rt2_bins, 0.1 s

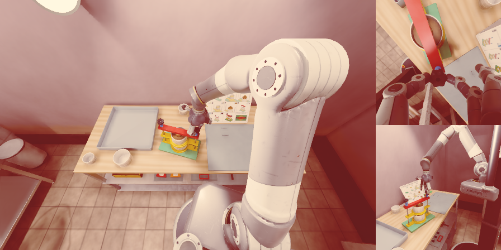R 450 280 282, 0 0 -100, 94 -33 0, 34, tips 0 -31 175, 30 94 176, 0 27 177, -30 96 176. Base. Head 19 55. Camera 8 180 982, 54 19 -82, 33 -94 0

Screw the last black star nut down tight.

0 128 129 128 128 128 85 223 128 128 128 128 128 128 128 128 128 128 128 128 128 128 128 128 128
